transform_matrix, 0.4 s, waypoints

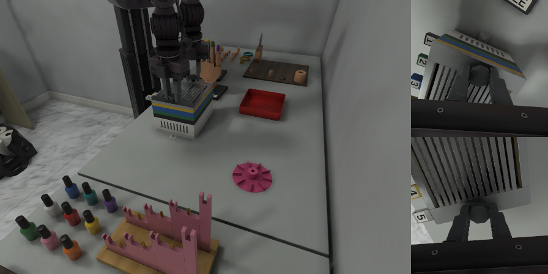R 493 -127 146, 0 0 -100, 91 42 0, 26. L 402 8 145, -1 0 -100, 61 79 -1, 26. Base. Camera 1091 -424 495, -64 46 -61, 58 82 0
right matrix: -0.419 0.908 0.000 0.493 0.908 0.419 0.004 -0.127 0.004 0.002 -1.000 0.146; gripper: 0.026
left matrix: -0.792 0.610 -0.005 0.402 0.610 0.792 -0.002 0.008 0.003 -0.005 -1.000 0.145; gripper: 0.026
base: 0.000 0.000 0.000

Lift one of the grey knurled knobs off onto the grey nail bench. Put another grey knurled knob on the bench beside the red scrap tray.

right matrix: -0.920 0.392 0.003 0.493 0.392 0.920 0.000 -0.127 -0.003 0.002 -1.000 0.145; gripper: 0.000
left matrix: -0.996 -0.087 -0.012 0.403 -0.087 0.996 -0.001 0.009 0.012 0.000 -1.000 0.145; gripper: 0.000
base: 0.000 0.000 0.001
